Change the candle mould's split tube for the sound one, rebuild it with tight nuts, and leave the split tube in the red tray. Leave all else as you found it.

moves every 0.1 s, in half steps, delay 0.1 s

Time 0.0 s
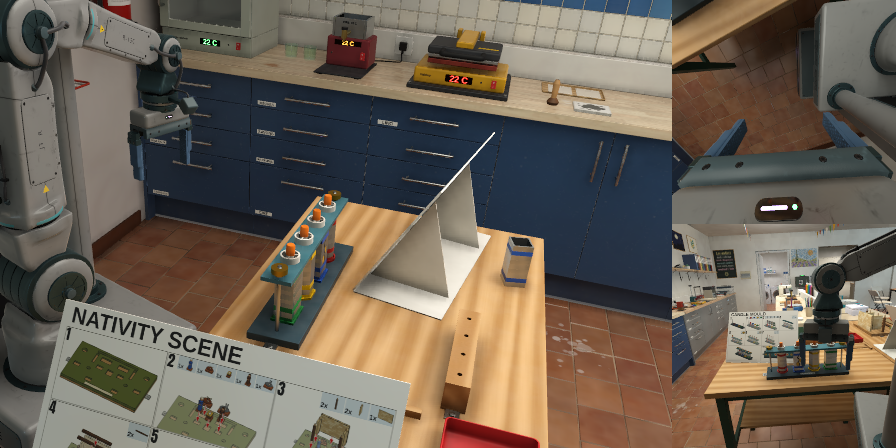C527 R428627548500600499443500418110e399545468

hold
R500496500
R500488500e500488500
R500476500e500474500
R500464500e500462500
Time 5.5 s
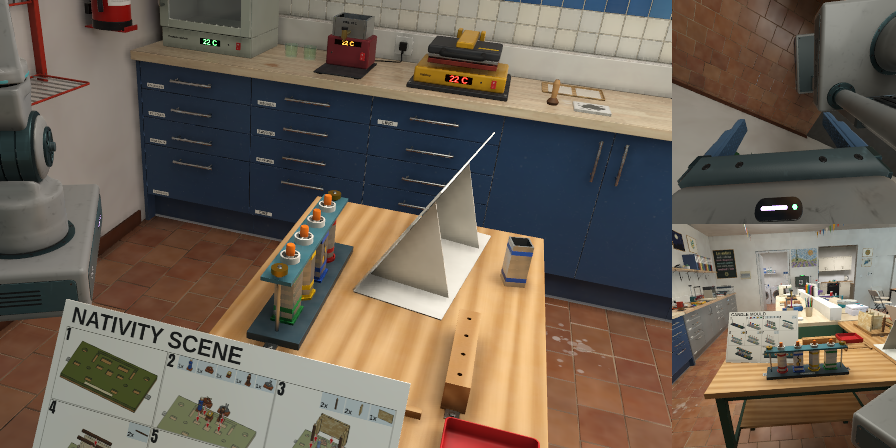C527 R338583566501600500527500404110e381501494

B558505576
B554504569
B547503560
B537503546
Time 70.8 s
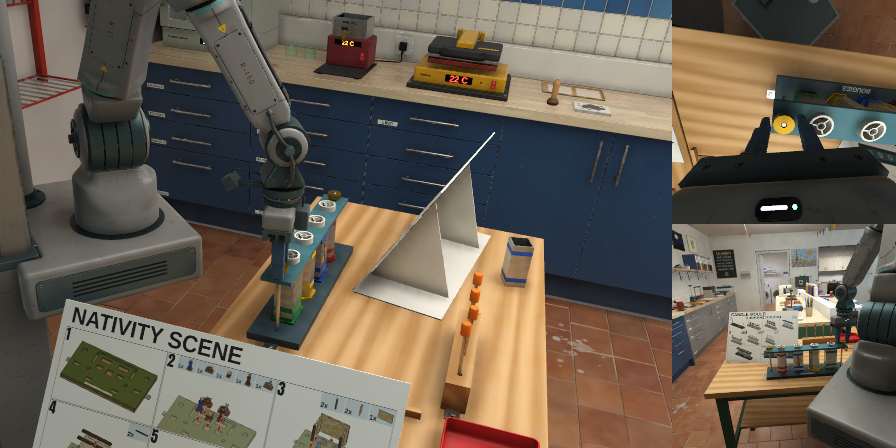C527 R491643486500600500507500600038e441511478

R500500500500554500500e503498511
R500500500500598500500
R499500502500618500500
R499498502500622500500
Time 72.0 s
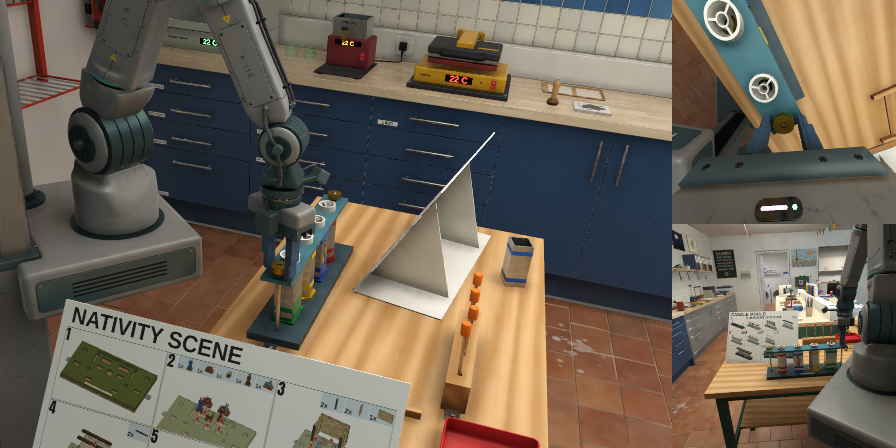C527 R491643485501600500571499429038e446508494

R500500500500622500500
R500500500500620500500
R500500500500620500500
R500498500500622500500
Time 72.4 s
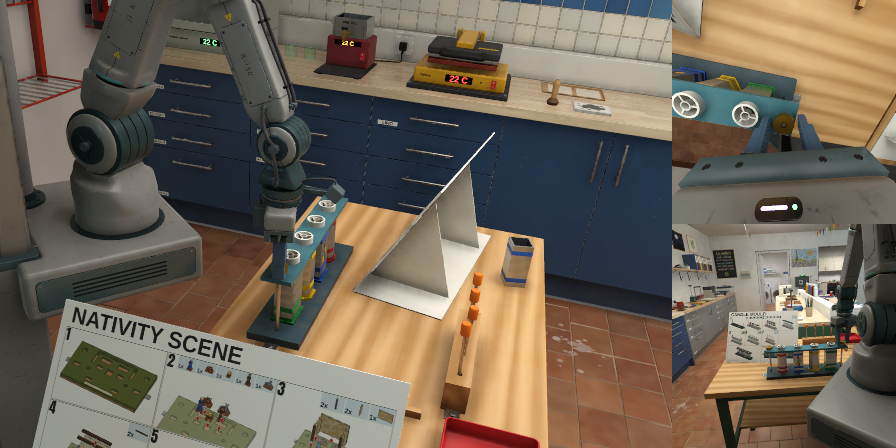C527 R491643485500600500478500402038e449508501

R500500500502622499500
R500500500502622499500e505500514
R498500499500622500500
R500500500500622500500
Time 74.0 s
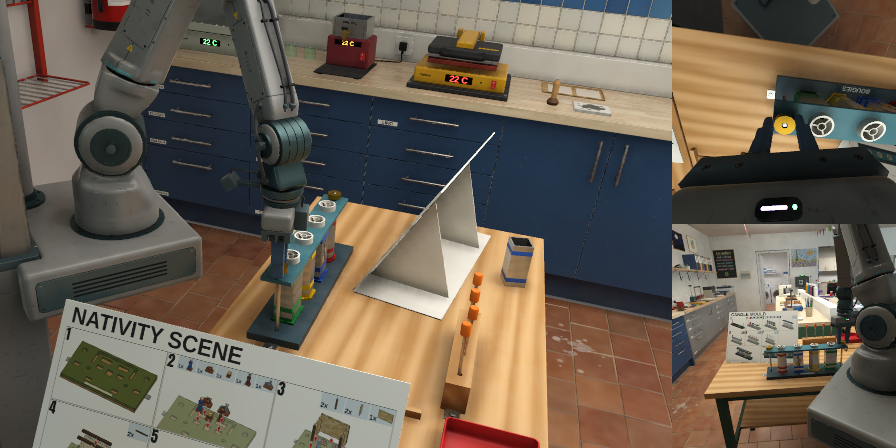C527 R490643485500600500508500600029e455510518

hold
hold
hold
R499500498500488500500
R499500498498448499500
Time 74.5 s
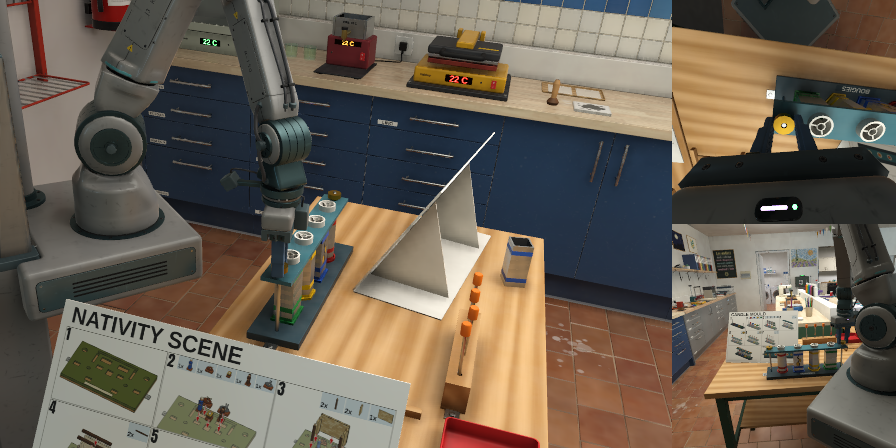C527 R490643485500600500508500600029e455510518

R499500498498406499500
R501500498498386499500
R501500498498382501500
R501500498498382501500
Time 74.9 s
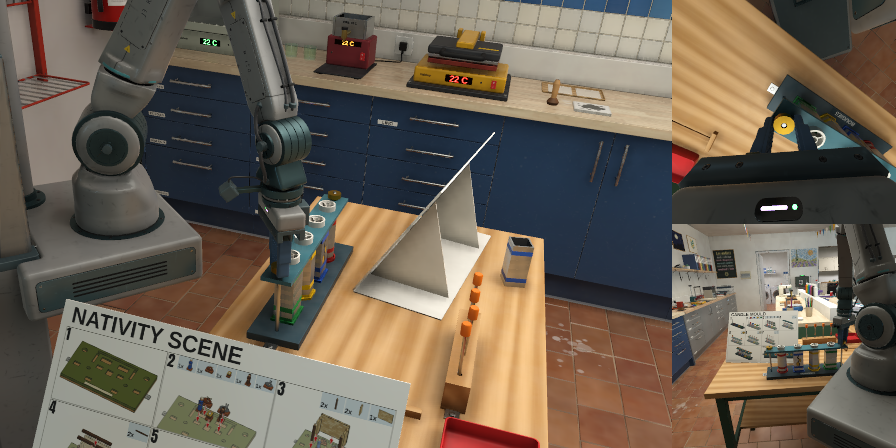C527 R490643485500600500444500583029e453509513

R500500500498382499500
R500500500498382499500
R500500500498384499500
R500500500500384500500
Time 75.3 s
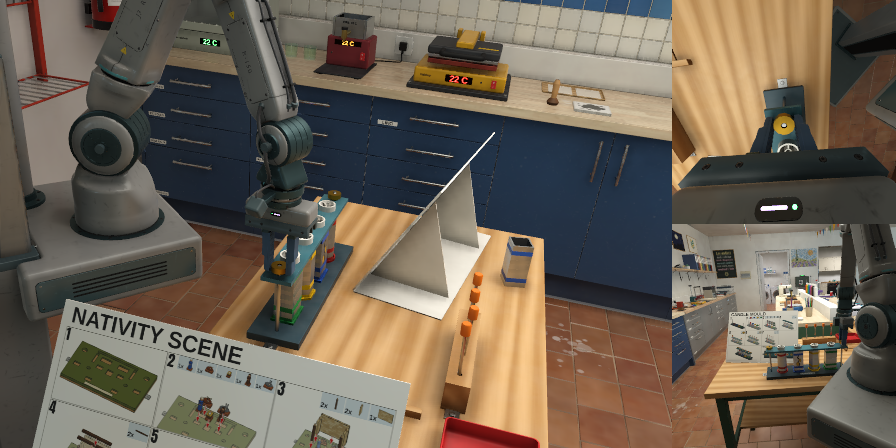C527 R491643485500600500402500522028e452508509

R500500500500384500500
R498500499500384500500
R498500499500384500500e489498472
R498500499498384499500
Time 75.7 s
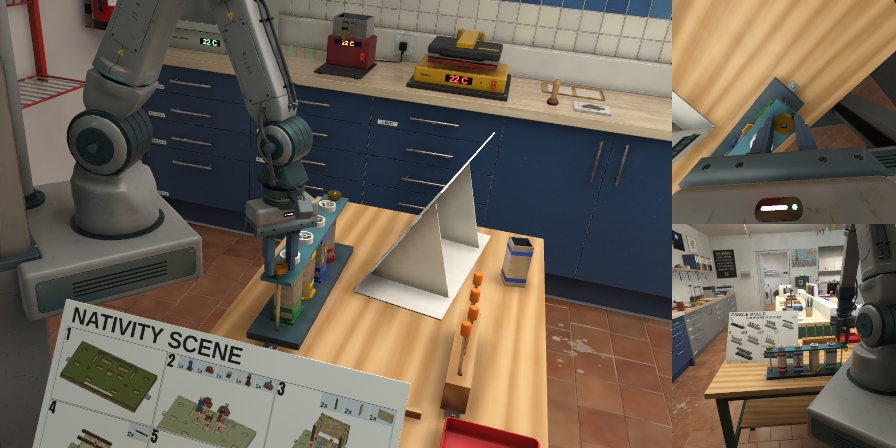C527 R491642485500600500426500432028e449508503

R498500499498384499500
R498500499499384502500
R498500499499384502500
R498500499498384501500
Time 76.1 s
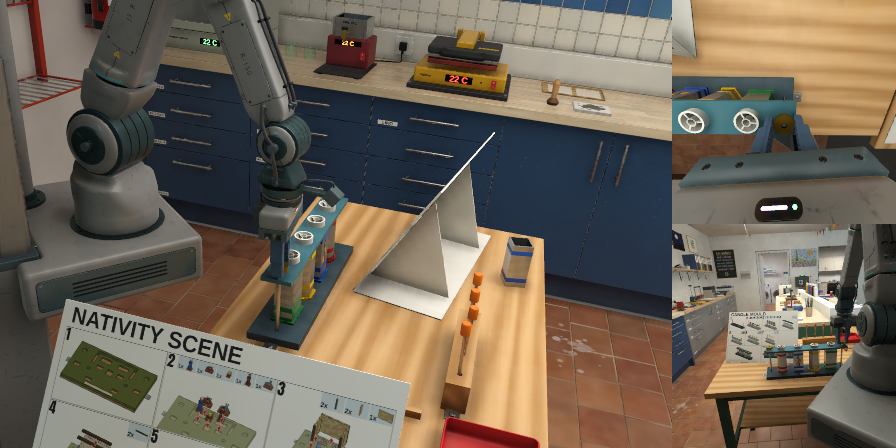C527 R491642486500600500492500400028e448508500

R498500499498384499500
R498500499498384499500
R499500498498384499500
R499500498498384501500e491502473
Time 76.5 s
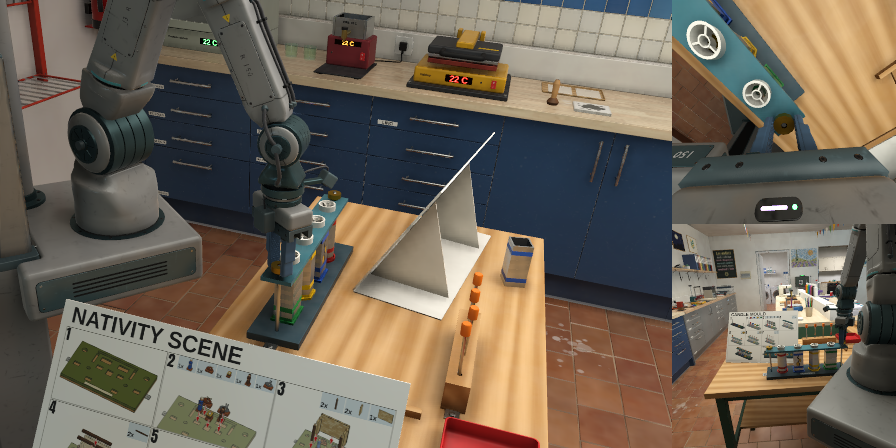C527 R491642486500600500570500429028e446508495

R499500498498386501500
R499500498498384499500
R501500498500384500500
R501500498500384500500
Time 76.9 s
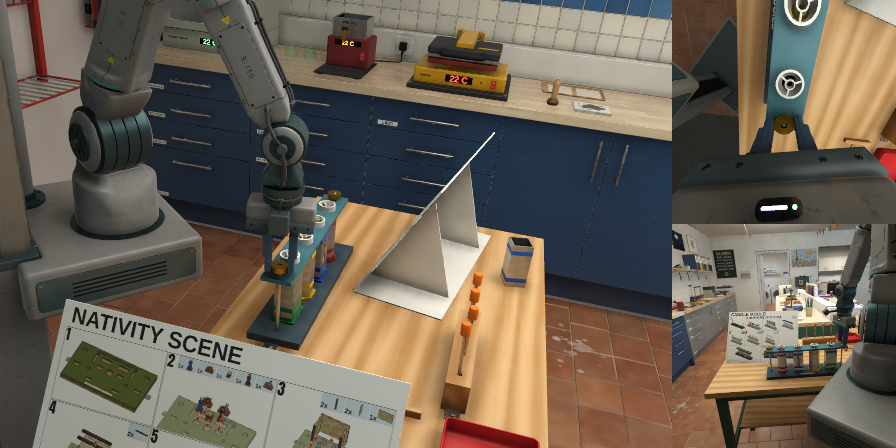C527 R491642486500600500599500517028e444509488

R500500500500384500500
R500500500498384499500
R500498500498396499500
R500496500500436500500
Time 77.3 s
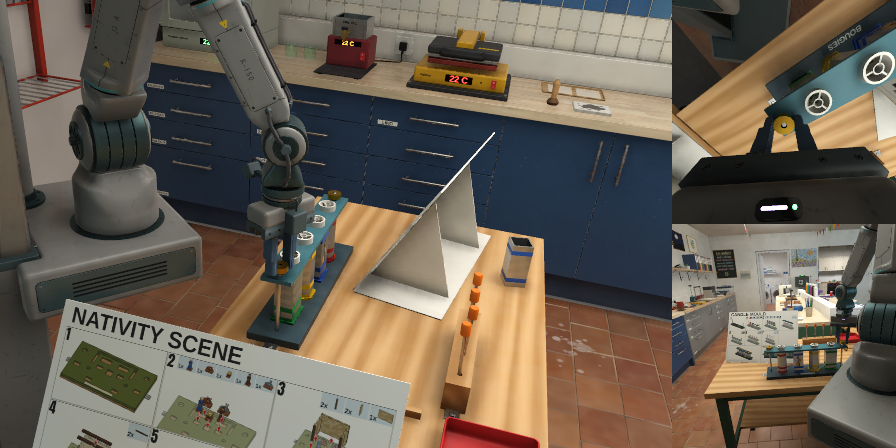C527 R491642486500600500553500585028e442510483

R500494500
R500494500
hold
R500500500500500500500
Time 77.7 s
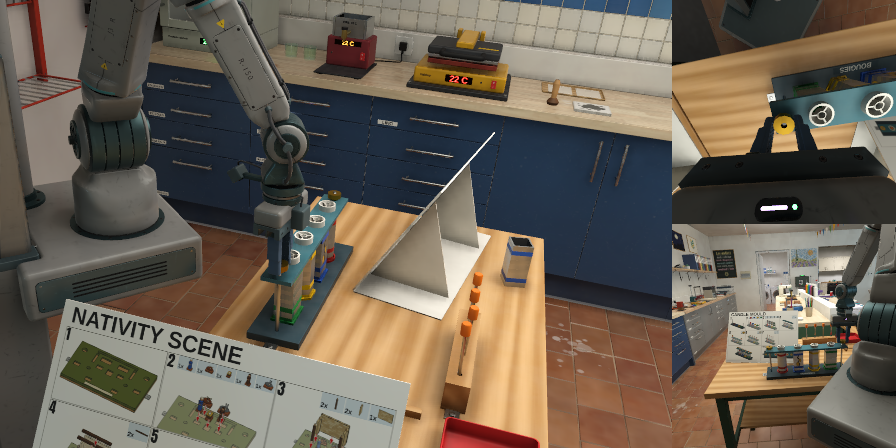C527 R491641486500600500537500593028e441510482

hold
R502494501
R499474502
R501458498500508500500
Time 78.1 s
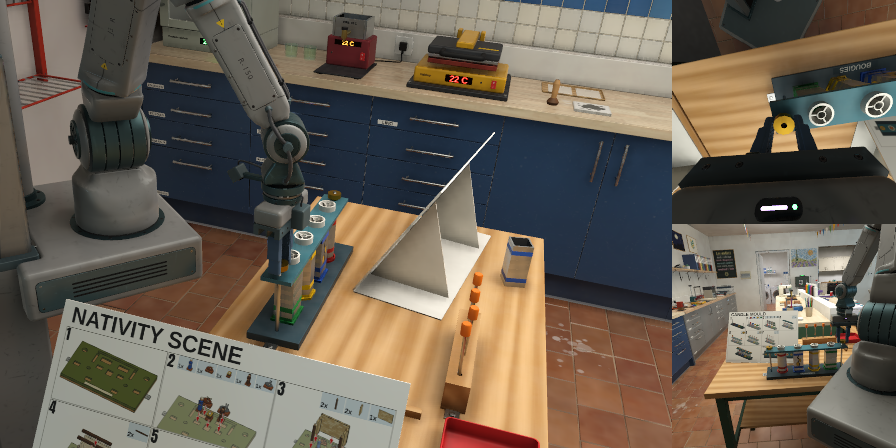C527 R491641486500600500536500593028e441510482

R499462489500532500500
R499476479500560500500
R502492471500588500500
R501500467500604500500
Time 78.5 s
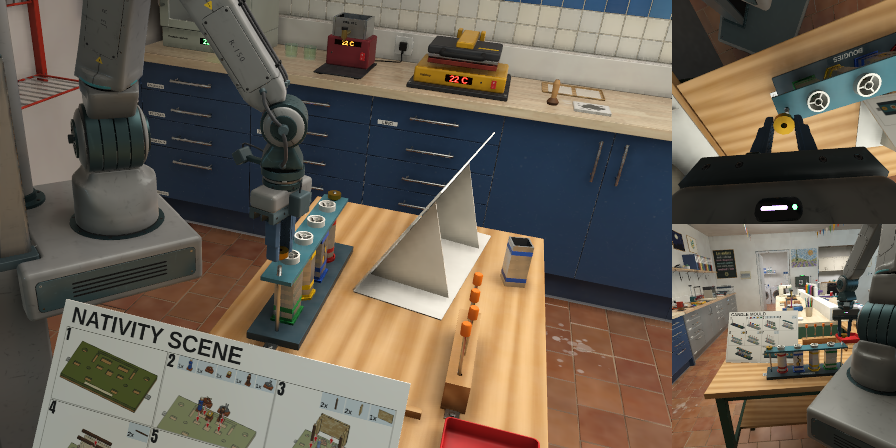C527 R491634483500600500563500577028e436507488

R501508465500610500500
R502512463500610500500
R502516463500610500500e518508488
R499520465500612500500e518508486
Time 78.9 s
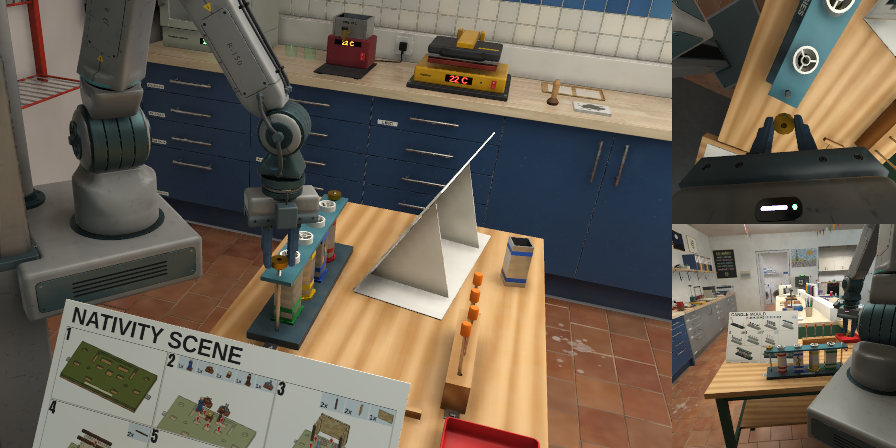C527 R491636475500600500600500508028e439508487

R499524465500612500500
R501528465500612500500
R501534465498612499500
R501540465498612499500
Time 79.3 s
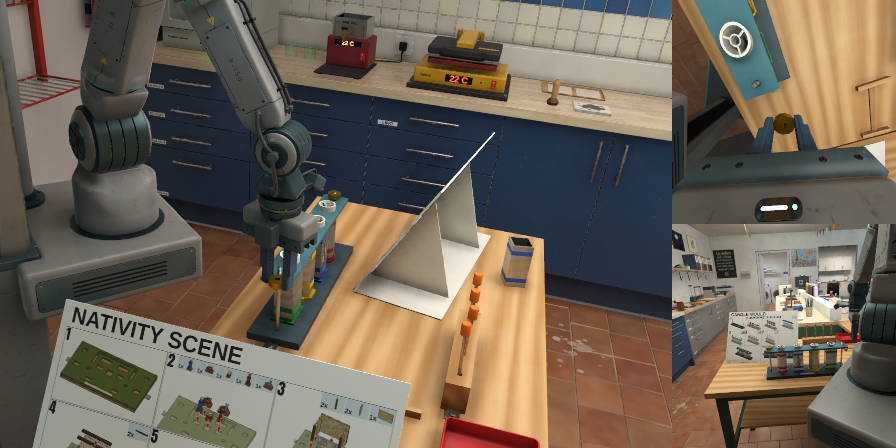C527 R491641468500600500573500432028e445510485

R501544465500610500500
R501546465501610498500
R499552465501612498500
R499558465500608500500
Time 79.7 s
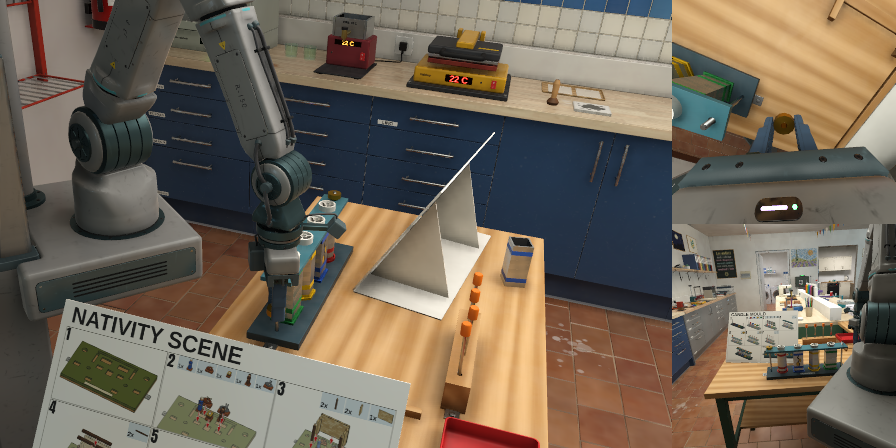C527 R491650461500600500511500401028e453514482

R502566469500594500500
R502574476500574500500
R499580487500542500500
R499578496
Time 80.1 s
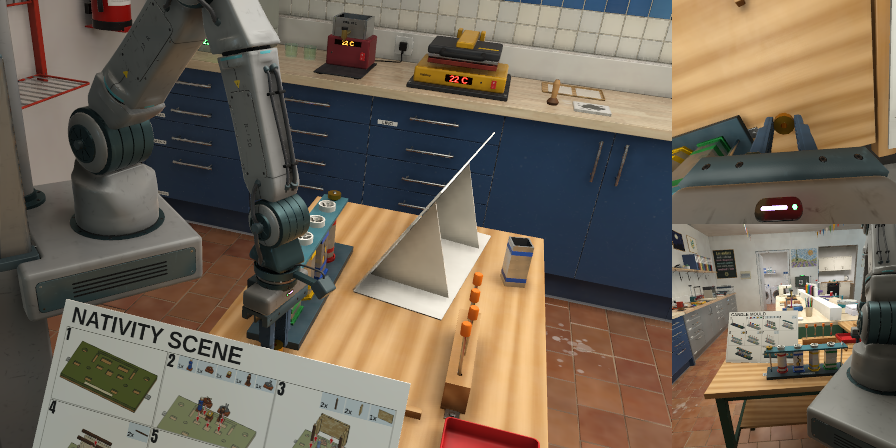C527 R491664455500600500445500417028e466524477

R500560500498502499500
R500538500
R500516500
hold
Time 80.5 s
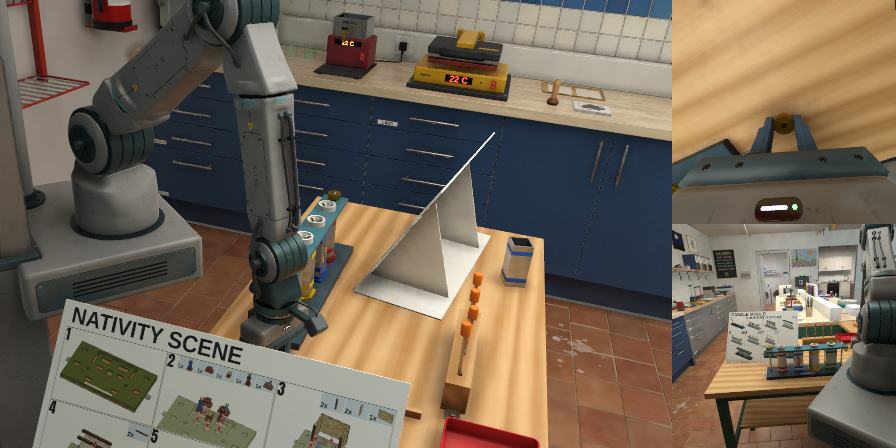C527 R491677454500600499439499421028e474534471

R500502500
hold
R500502500500500500514
hold
hold
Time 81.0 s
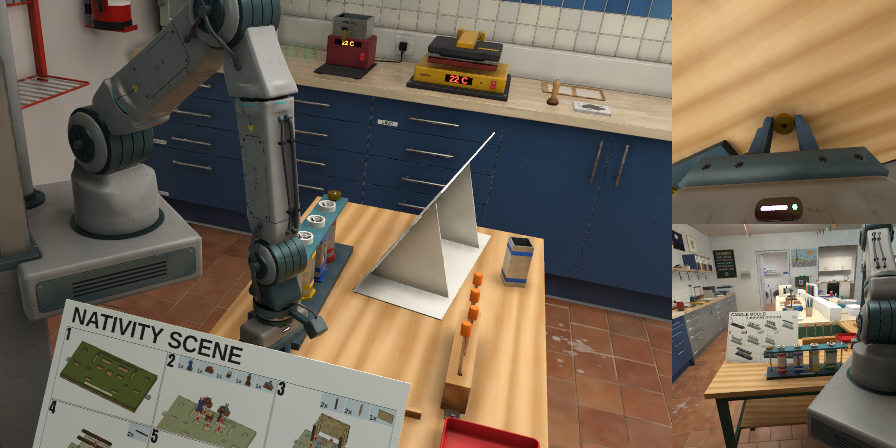C527 R491677454500600499439499421042e474534471

hold
R500494500
R500472500
R501444504500502500497
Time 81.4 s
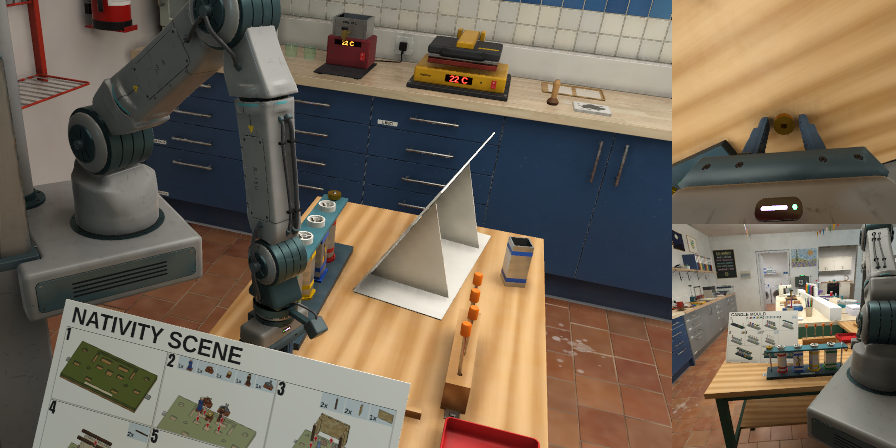C527 R491677454500600499439499421042e474534471

R503416513501506498500
R504398524502510501500
R505392535502516501500
R509396544500522500500
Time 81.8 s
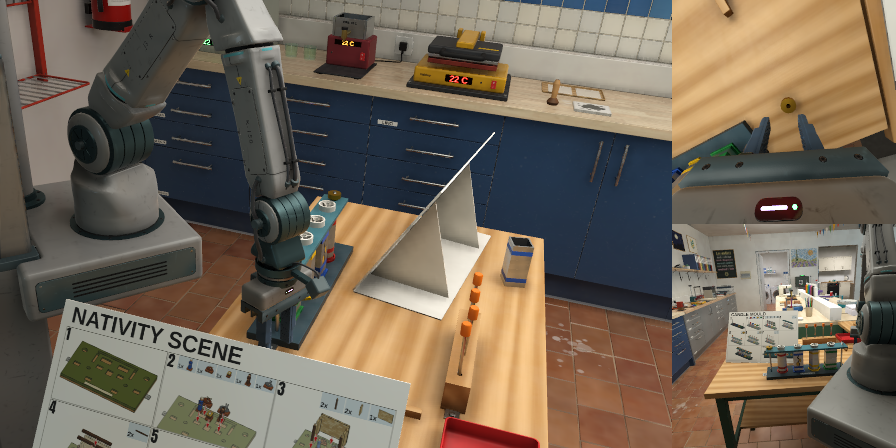C527 R492658457500600500435500424039e465522481

R512404555500528500500
R514418570502534501500
R517446588502544501500
R520472603501552502500
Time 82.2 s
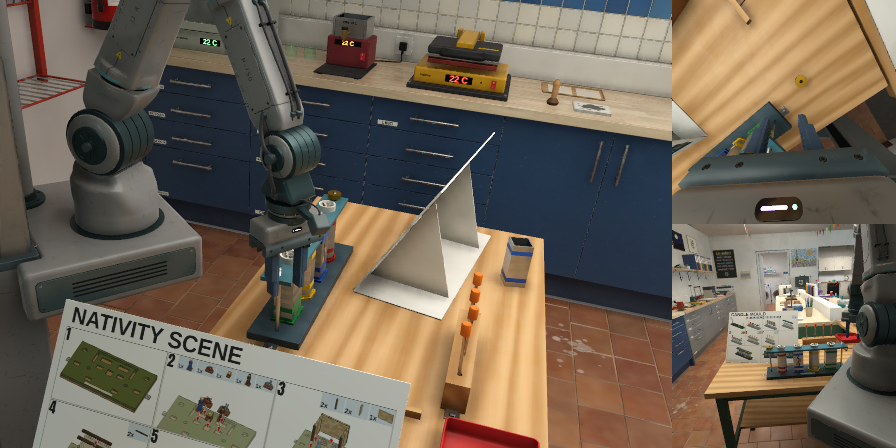C527 R495638473501600500417500445039e451509501

R524488610501556502500
R523494612500558500500
R521496612501560498500
R521496612502564499500
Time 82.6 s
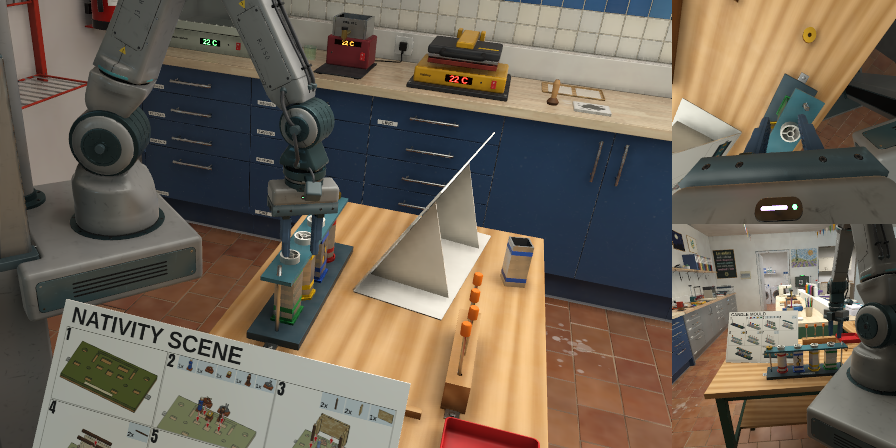C527 R499636493500600499402500478039e449507511

R523496612502566501500
R523498612502568501500
R523498614502568501500
R523496612502566501500
